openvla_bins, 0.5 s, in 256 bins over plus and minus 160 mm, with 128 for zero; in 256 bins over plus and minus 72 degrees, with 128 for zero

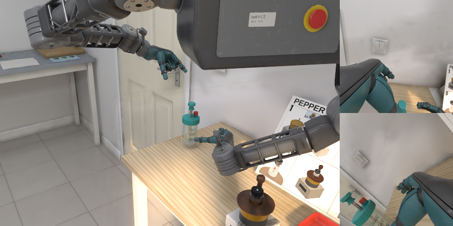R 150 84 1124, -55 -11 83, 83 -23 51, 96, tips 15 -13 123, 21 106 124, 4 106 125, -12 107 122. L 21 -150 1132, 53 84 -10, -64 32 -69, 71, tips 15 12 123, 15 -104 124, 7 -44 74, -10 -40 66. Base. Camera 635, 1 -91 -41

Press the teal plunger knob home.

131 129 124 128 128 128 255 128 128 128 128 128 128 128 128 128 128 128 128 128 128 128 128 128 128 190 128 128 128 128 128 128 128 128 128 128 128 128 128 128 128
